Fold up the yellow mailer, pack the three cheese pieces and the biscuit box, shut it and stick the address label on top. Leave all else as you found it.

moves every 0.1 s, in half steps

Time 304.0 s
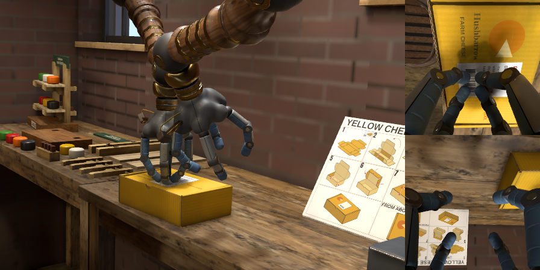C509 R511567573539584537495462592099t500441679i560500679m500559679r441500679e521477456 L477591624501600502503498600019t500520678i519500678m500481678r481501678e437464700

R516494491
Li501499501m499498501r498499501
R498498502
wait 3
Lt500502502
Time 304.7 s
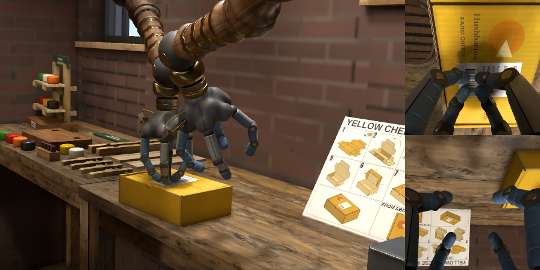C509 R513567572539585536496462593099t500441679i560500679m500559679r441500679e522474455 L477591624501600502503498600019t500519679i519500679m500480679r481500679e437464700

Lr498499502
hold
Lr497499502
Lt500503502
hold
L496504500t500509501i507500500m500493501r491500501
L494490502t500517501i514500500m500486501r484500501
R496498500 L492464506498500502500t500521500i519500500m500481500r476500500
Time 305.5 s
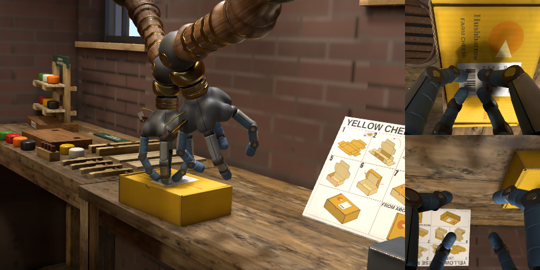C509 R513567572539585536496462593099t500441679i560500679m500559679r441500679e522474455 L477591624501600502503498600031t500526680i524500679m500475679r475500679e437464701

L490434512t500520499i518500500m500482499r480500499e489446520
L479424527498500502500t500515499i517500500m500483499r484500499e477432529
L464432545t500514500i517500500m500483500r486500500e453434542
L450448562t500514500i518500500m500482500r485500500e434438550
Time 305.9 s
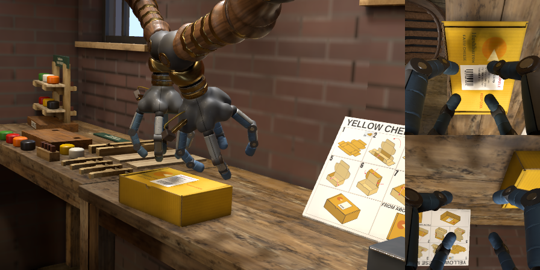C509 R513567572539585536496462592099t500441679i560500679m500559679r441500679e522474455 L472575631500600501503499600079t500550679i548500679m500452679r451500679e431451707

L441460574t500512500i515500500m500486500r487500500e422446549
Re502500504 L437470578e416448545
L437472578e415446539
L441474574e417448533
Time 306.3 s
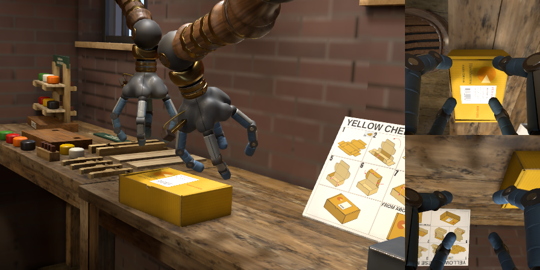C509 R513567572539585536496462593099t500441679i560500679m500559679r441500679e522474455 L459568648501600500503500600099t500559679i560500679m500441678r441500678e412439717

L444474568e423450525
L454478556e439458516
L467486537e458470510
L481492523e480484503
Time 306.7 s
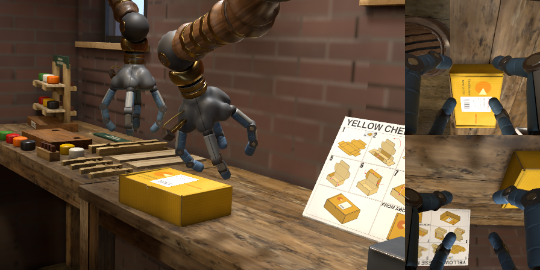C509 R513567572539585536496462593099t500441679i560500679m500559679r441500679e522474455 L450564659500600500503500600100t500560679i560500679m500440678r440500678e398430722

Le496494500
hold
hold
hold
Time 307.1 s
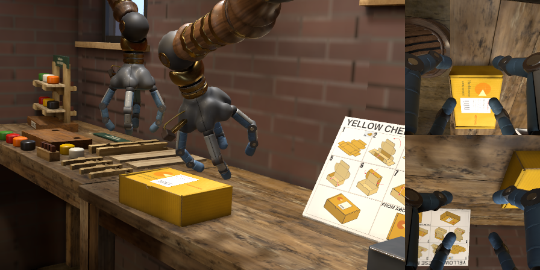C509 R513567572539585536496462593099t500441679i560500679m500559679r441500679e522474455 L450564660500600500503500600100t500560679i560500679m500440678r440500678e396429722

hold
hold
hold
hold
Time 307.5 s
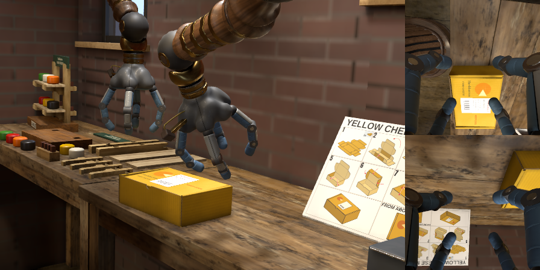C509 R513567572539585536496462593099t500441679i560500679m500559679r441500679e522474455 L450564660500600500503500600100t500560679i560500679m500440678r440500678e397429722

hold
hold
hold
hold
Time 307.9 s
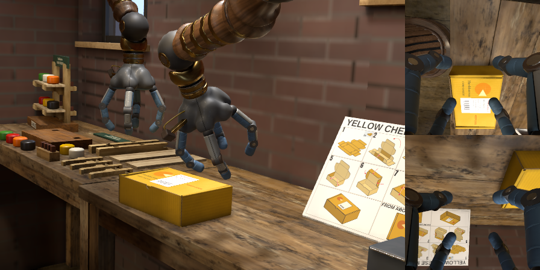C509 R513567572539585536496462593099t500441679i560500679m500559679r441500679e522474455 L450564660500600500503500600100t500560679i560500679m500440678r440500678e397429722

done
